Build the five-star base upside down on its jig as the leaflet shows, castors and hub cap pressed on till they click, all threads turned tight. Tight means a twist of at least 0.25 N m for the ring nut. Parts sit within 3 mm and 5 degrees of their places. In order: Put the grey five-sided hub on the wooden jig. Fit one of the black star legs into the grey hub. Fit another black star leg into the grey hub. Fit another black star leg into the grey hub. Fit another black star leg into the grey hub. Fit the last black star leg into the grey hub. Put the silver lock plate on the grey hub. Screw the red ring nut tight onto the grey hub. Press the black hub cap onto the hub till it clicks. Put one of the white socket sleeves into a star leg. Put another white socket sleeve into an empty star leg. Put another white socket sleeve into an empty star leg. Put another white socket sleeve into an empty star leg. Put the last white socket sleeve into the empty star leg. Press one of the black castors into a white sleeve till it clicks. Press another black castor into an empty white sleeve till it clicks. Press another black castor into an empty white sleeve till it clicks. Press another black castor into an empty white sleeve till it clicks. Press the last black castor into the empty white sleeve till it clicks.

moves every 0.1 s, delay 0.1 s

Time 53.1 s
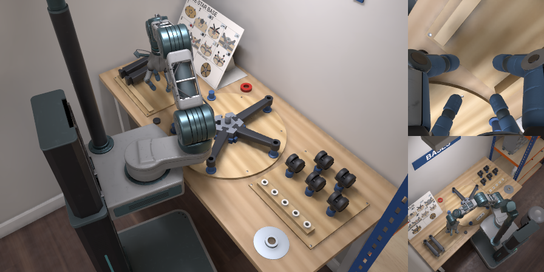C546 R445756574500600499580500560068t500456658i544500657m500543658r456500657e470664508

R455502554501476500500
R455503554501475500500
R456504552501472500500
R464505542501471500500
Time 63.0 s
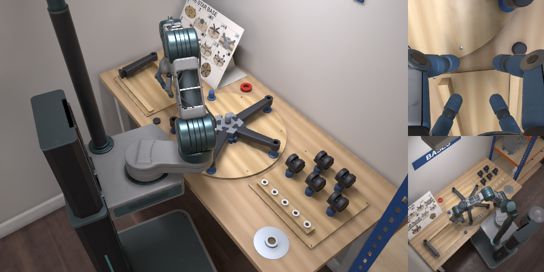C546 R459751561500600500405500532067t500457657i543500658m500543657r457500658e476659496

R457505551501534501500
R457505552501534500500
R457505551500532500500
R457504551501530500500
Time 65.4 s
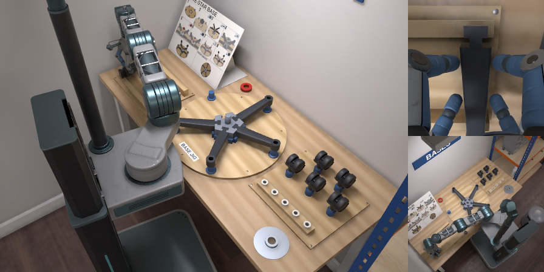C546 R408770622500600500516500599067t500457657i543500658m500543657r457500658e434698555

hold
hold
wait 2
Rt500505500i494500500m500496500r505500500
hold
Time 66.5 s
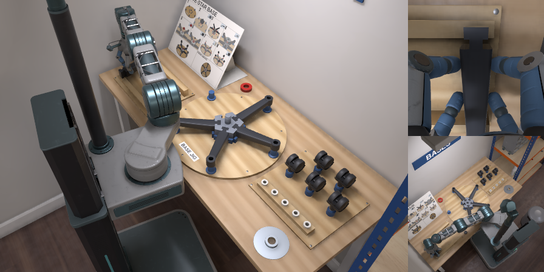C546 R408770622500600500516500599059t500459657i540500658m500537657r463500658e434699555

Rt500507498i487500496m500490497r511500496
Rt500521493i467500486m500471487r532500486
Rt500532485i453500473m500456473r547500472
R500495500t500534483i451500469m500453469r549500468
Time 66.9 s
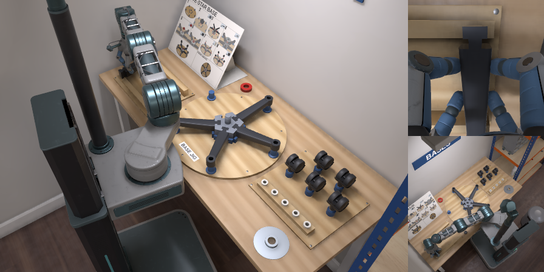C546 R408770622500600500516500599052t500462656i536500657m500534657r466500657e434699555

R500486499t500532484
R501475499500498500500
R503466498500495500500
R514468490500488500500
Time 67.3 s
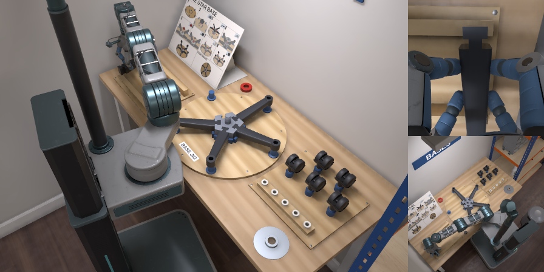C546 R408763622500600500514500599051t500463656i535500657m500533656r467500657e434696555

R532479476500481500500e535477478
R549488466500479500500
R555493461500481500500
R554496460499484500500
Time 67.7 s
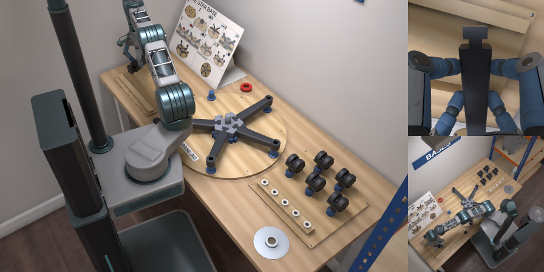C546 R423755612500600501489499599051t500463656i535500657m500533656r467500657e446687547

R554498460499487500500
R555498461499487500500e540482459
R554498461499484500500
R554498461499482500500
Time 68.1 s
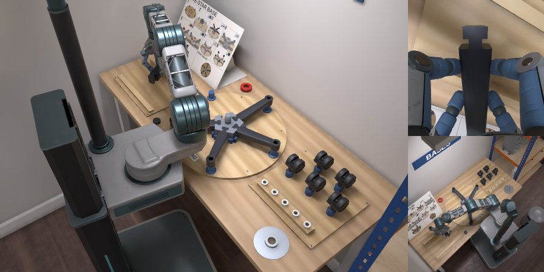C546 R445755595500600501468499595051t500463656i535500657m500533656r467500657e464677529

R554498461500481500500
R554498460500481500500
R554498460499482499500
R553499461499484499500
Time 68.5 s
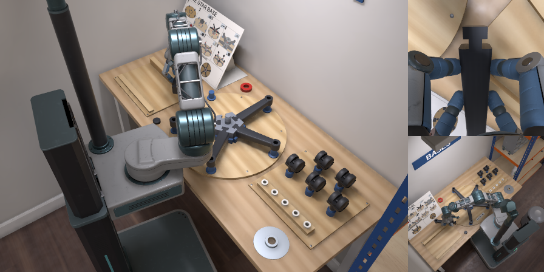C546 R468755579499600501443499582051t500463656i535500657m500533656r467500657e478669512

R553499462499486500500
R554499461500487500500
R554500461500486499500e519492467
R549502464500485499500e516497470
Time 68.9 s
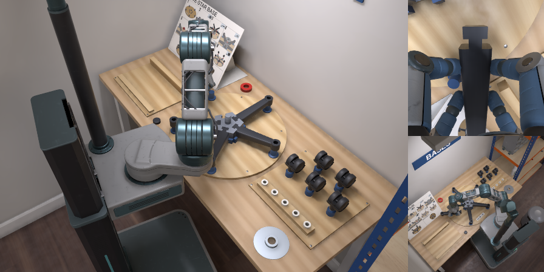C546 R491755562500600501427499568051t500463656i535500657m500533656r467500657e487663497

R542503469500483500500e515497477
R532505477500484500500
R519506487500488499500
R508504495500493499500
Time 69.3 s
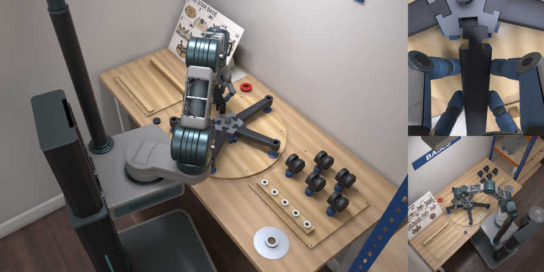C546 R507757550499600501413499550051t500463656i535500657m500533656r467500657e494661486

hold
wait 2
Rt500531485i453501469m499454469r548501468
Ri453501469m499454469r548501468
R500500500i453501470m499454470r548501468
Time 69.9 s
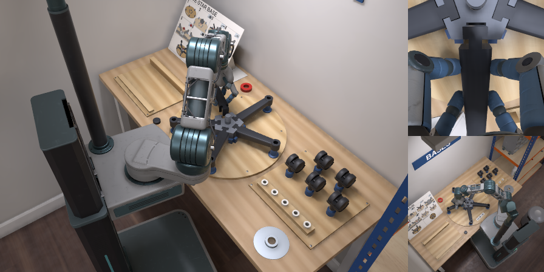C546 R508757550500600501411500546051t500463656i535500657m500533656r467500657e494661485

R500503500499500501500i453501470m499454469r548501468
R500507500i453501470m499454469r548501468
R501510500i453501470m499454469r548501468
R500513499500501500500i453501470m499454469r548501468
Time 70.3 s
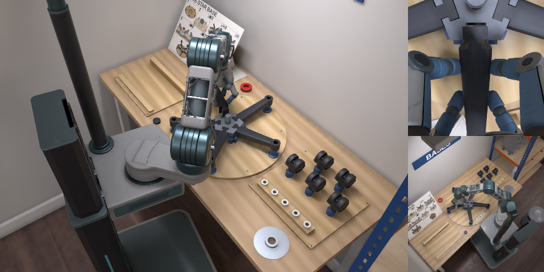C546 R508760550499600499411499546051t500463656i535500657m500533656r467500657e495662486

R500517499i453502470m499454470r548501468
R500518500i453502470m499454470r548502468
R500517500i453502470m499454470r548502468
R500512500i453502470m499454469r548502468
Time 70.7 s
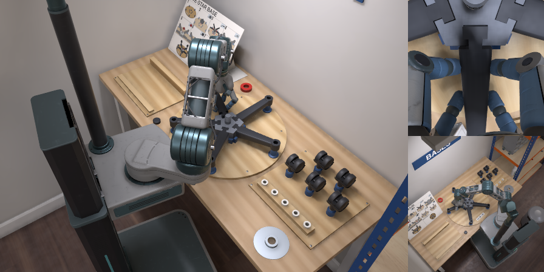C546 R508767550499600499412500547051t500463656i535500657m500533656r467500657e495664489

Ri453502469m499454469r548502467
Ri453502470m499454470r548502468
Ri453502470m499454469r548502468
Ri453502470m499454469r548502468
R500500500t500516494i473501488m499474488r527501487
Rt500501500i500500499m500500501r500500499
Rt500498500i502500500m500502500r498500500
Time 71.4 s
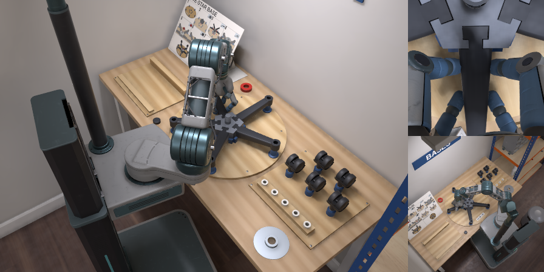C546 R508769550499600500412499547052t500463656i535500657m500533656r466500657e495666490

Rt500496500i504500500m500504500r496500500
hold
hold
Rt500499500i501500500m500501500r499500500
hold
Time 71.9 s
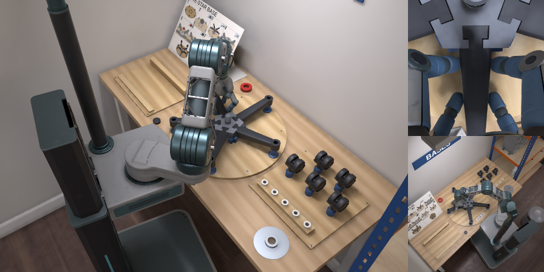C546 R508769550499600500412499547061t500458656i540500657m500538657r462500657e496666490

R500496500
R500487500t500502500
R501476496501501499500t500501500i502500500m500504500r496500500
R503465488500503499500
R507463473500504500500t500499501i502500500m500504500
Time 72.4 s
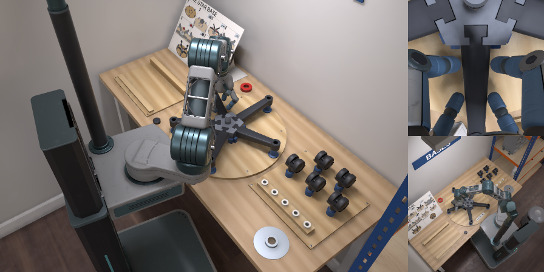C546 R508764549500600500412500547061t500459656i540500657m500539657r461500657e495663488

R512470455500505500500t500498501i502500500r498500500
R516482442500505500500t500498501
R517491437499504500500m500501501e493486449
R517498436499503501500e492490451
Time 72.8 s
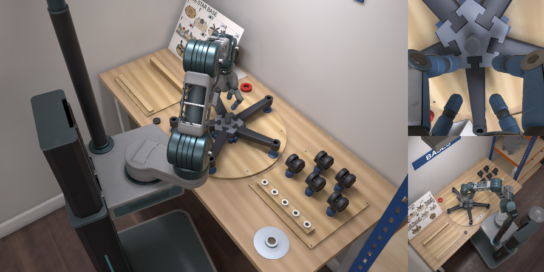C546 R512752532500600501415500553066t500458657i543500657m500542657r457500657e493654470

R517501436499503501500
R517504436499503500500
R517505437499504500500
R517505436500504500500
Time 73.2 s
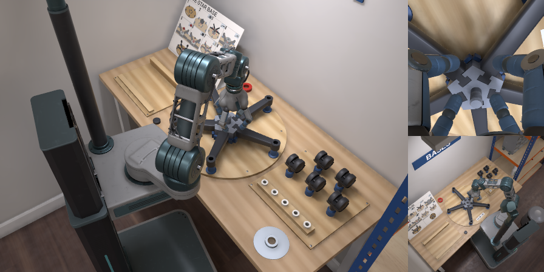C546 R519752505500600501418500557067t500457657i543500657m500543658r457500657e489650451

R518505436500504500500
R517505436499504500500
R517505436499504500500
R517505437499504500500
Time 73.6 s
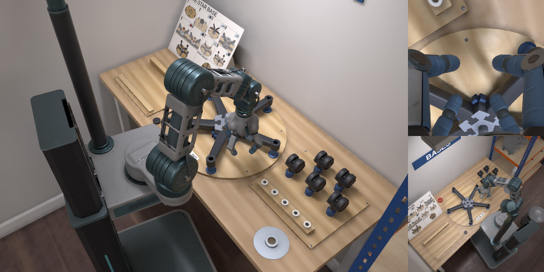C546 R527754478500600501421499562067t500457657i543500657m500543658r457500657e485647436

R517505436499504500500
R517505437499504500500
R517505437500503499500
R517506437499503499500e501506481
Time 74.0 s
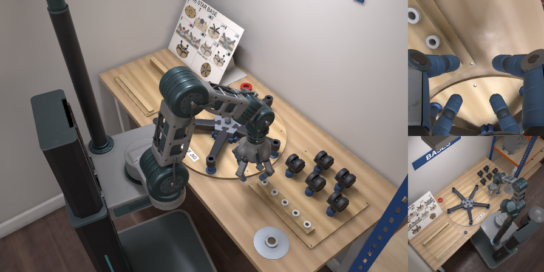C546 R534756451499600501425499566067t500457657i543500657m500543658r457500657e482647426

R517506436499503500500e504508480
R517508436499503500500
R518511437500504499500
R516514443499504499500
